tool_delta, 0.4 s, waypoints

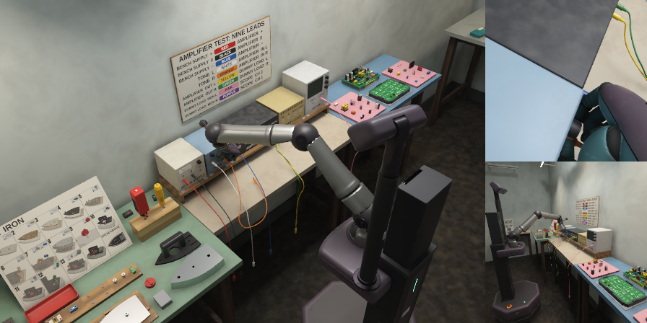R -157 1207 1416, -31 95 4, 72 21 66, 0, tips 15 36 106, 19 55 109, 7 45 63, -10 43 56, -22 41 51. Base. Camera 2113, -4 65 76, 100 6 0

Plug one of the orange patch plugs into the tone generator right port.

R507496501500501500500t505520488i505480484m500500500r500500500l500500500 B500500500
